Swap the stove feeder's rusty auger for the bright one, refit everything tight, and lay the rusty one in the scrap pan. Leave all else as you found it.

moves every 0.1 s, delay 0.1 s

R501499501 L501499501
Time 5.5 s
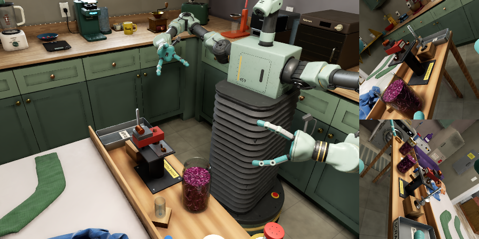C533 R488613551523507403407473476142t500418647i571541647m429541647e509592667 L564627421413509549550506586142t500582647i571459647m429459647e661586432

hold
L502498500499500501500
L504496499498500502500
L507493497496500503500
L510491496495499503500
L513489495493499504500
L515488495492499505500e512499505
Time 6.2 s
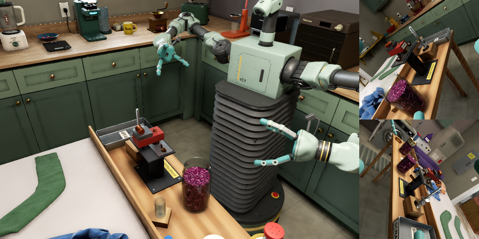C533 R488613551523507403407473476142t500418647i571541647m429541647e509592667 L567625419413508548549512586142t500582647i571459647m429459647e664586433

L518487494490499507500e514500506
L520486494489499508500e516501507
L522485494488499509500e519504508
L524484494487499510500e521506509
L526484494485499510500e522508509
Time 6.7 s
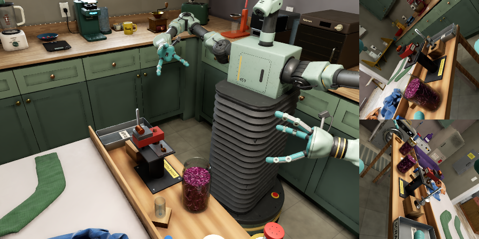C533 R488613551523507403407473476142t500418647i571541647m429541647e509592667 L574620416411506546545530584142t500582647i571459647m429459647e671587435

L527485495484499511500e523510510
L528486495483498512500e523513510
L529488496483498513500e523517510
L528489497482499514500e522520510
L527490499482499514500e520522509
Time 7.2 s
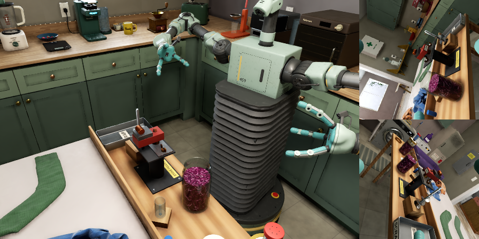C533 R488613551523507403407473476142t500418647i571541647m429541647e509592667 L588613413409500542533561572142t500582647i571459647m429459647e684594441

L525493500481499515500e518526508
L523495501480500515500e516529508
L520497502480500516500e512531506
L517499504480500516500e509534504
L512501505479501517500
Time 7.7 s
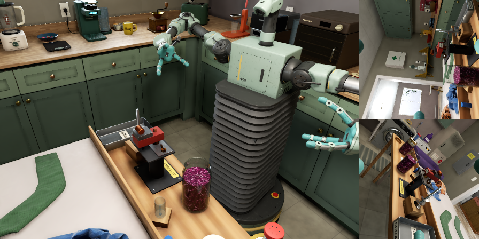C533 R488613551523507403407473476142t500418647i571541647m429541647e509593667 L598611412410491543514586549142t500582647i571459647m429459647e692608445

L507501506479502518500
L501504507479502518500e494540497
L496504508478503518500e488539494
L490502509478503519500e482537491
L484500510477504519500e475535487
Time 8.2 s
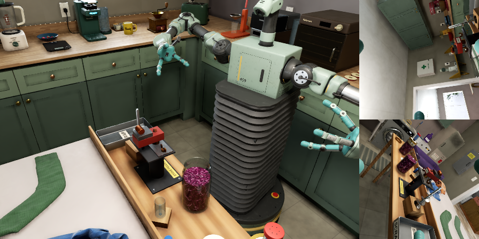C533 R488613551523507403407473476142t500418647i571541647m429541647e509593667 L600612415416481550488598516142t500582647i571459647m429459647e688626443

L478498511477505519500e470532486
L473495513477506519500e464527483
L469493514477506520500e460523482
L465490516477507519500e456516481
L461490519476508518500e452511481
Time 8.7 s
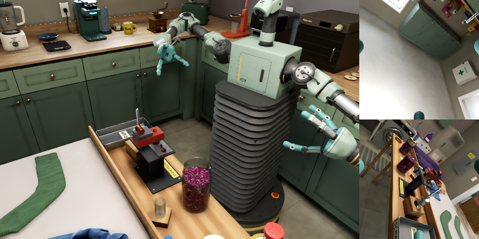C533 R488613551523507403407473476142t500418647i571541647m429541647e509593667 L590611420426477564460591487142t500582647i571459647m429459647e676636437

L456489522476509516500e447505480
L452492525476510514500e443501481
L447495528477512511500e438495482
L443499532477514506500
L439503536476515502500
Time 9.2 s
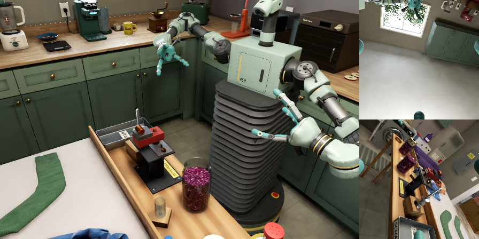C533 R488613551523507403407473476142t500418647i571541647m429541647e509592667 L569608431443488581435568465142t500582647i571459647m429459647e651638429

L437507540474515498500
L437509542473515494500
L440510543472514491500e429466502
L445510542470513490500e430464508
L451509539469511490500e434460512
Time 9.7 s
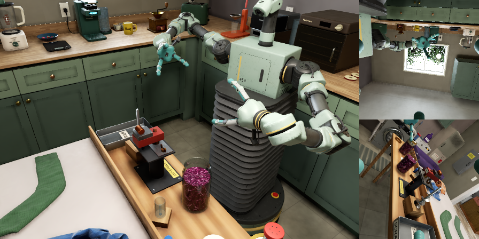C533 R488613551523507403407473476142t500418647i571541647m429541647e509592667 L541613449466525590428554457142t500582647i571459647m429459647e618627425

L457507535469509490500e441457515
L463505530469508490500e448455520
L467501526469506491500e450456524
L472499522469505492500e457455526
L475496518471503493500e462458528
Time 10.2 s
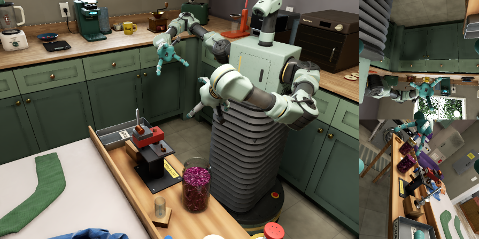C533 R488613551523507403407473476142t500418647i571541647m429541647e510592667 L519618465488574567428540443142t500582647i571459647m429459647e587603436

L479494514472503494500e468461529
L483492512474502495500e471465529
L486490510475501496500e475468529
L488489508477500497500e479472528
L489489506480500498500e482475526
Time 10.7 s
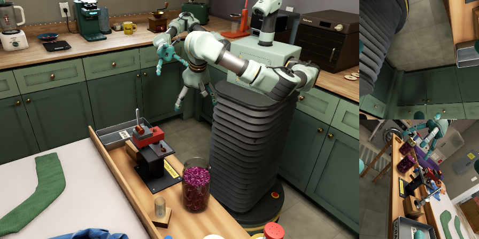C533 R488613551523507403407473476142t500418647i571541647m429541647e509593667 L510616470498596529428519433142t500582647i571459647m429459647e575587449

L491489504483499498500e485478524
L494490503485499499500e488482520
L496492503488499499500e490487517
L498493502491500500500
L499494502494500500500
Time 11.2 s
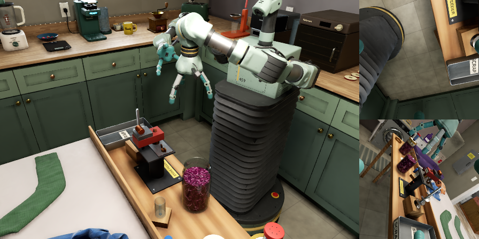C533 R488613551523507403407473476142t500418647i571541647m429541647e509592667 L506612471500600506429504430142t500582647i571459647m429459647e571580456

L500496501496500500500
hold
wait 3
L502499500
L503499500
L504498500
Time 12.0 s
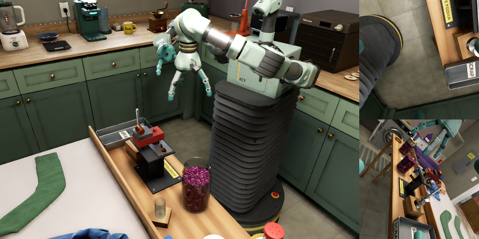C533 R488613551523507403407473476142t500418647i571541647m429541647e509592667 L505611472500600500429500430142t500582647i571459647m429459647e570577458

hold
hold
hold
hold
R503498499499499502500
R505498498498497506500
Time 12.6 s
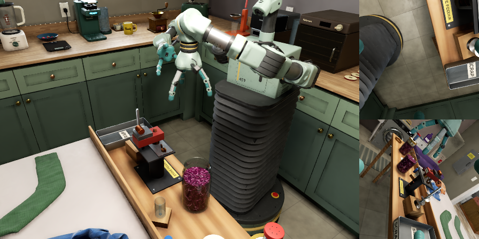C533 R488613551523507403407473476142t500418647i571541647m429541647e509592667 L506611472500600500429500430142t500582647i571459647m429459647e570577458

R509498497497494511500
R512498496496492516500
R516498495494489521500
R519498495492486527500
R521499494489483532500
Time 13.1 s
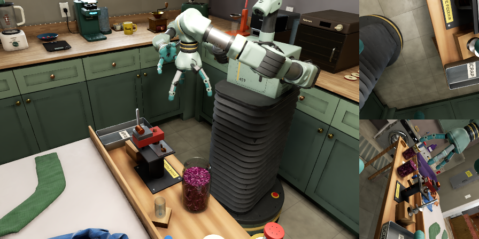C533 R493612550533507406419451468142t500418647i571541647m429541647e507595666 L506611472500600500429500430142t500582647i571459647m429459647e570577458

R523501494487481537500
R523503494485479540500
R523506495483478544500
R521508495481476547500
R518510494479475549500
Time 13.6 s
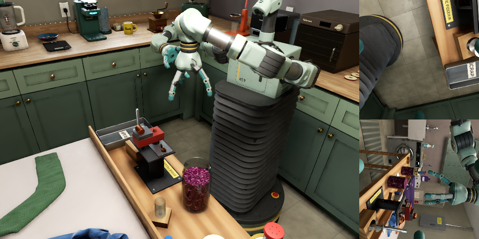C533 R504615547557518420486406469142t500418647i571541647m429541647e496604660 L506611472500600500429500430142t500582647i571459647m429459647e570577458

R514512493478473551500
R510513492476472552500
R505514490476471553500
R499513488476471553500e473516467
R493511485476471552500e474512465
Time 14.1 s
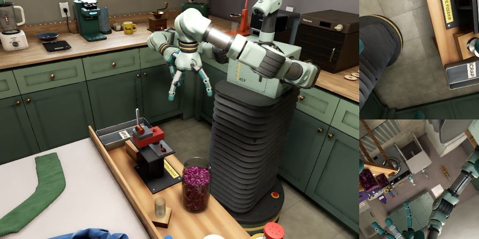C533 R508622544565541436561421511142t500418647i571541647m429541647e486611650 L506611472500600500429500430142t500582647i571459647m429459647e570577458

R489508482477471551500e476507464 Le498500502
R485505480478472550500e478506464
R483500478480473548500
R481495477482475546500
R480491476484477544500e484498465
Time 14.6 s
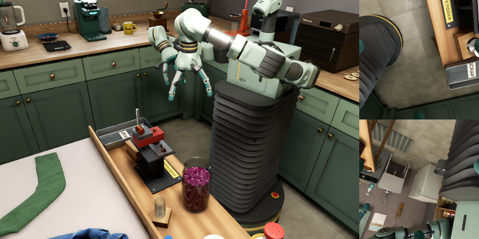C533 R500626535548567443579496562142t500418647i571541647m429541647e475615634 L506611472500600500429500430142t500582647i571459647m429459647e570577458

R480488476486479541500e486498465
R482485477488481537500e488497467
R484483479490483533500e490496470
R486483481491486530500e491494473
R488483483493488526500e493497476
